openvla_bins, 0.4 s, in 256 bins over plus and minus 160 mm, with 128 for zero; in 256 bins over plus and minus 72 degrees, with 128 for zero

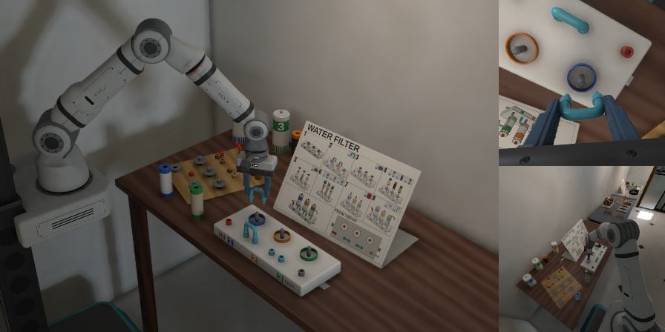R 23 75 2169, 2 84 54, -96 -14 25, 49. Base. Camera 1375, 0 -84 -54

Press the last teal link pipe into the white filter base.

150 159 64 128 151 144 93 128 128 128
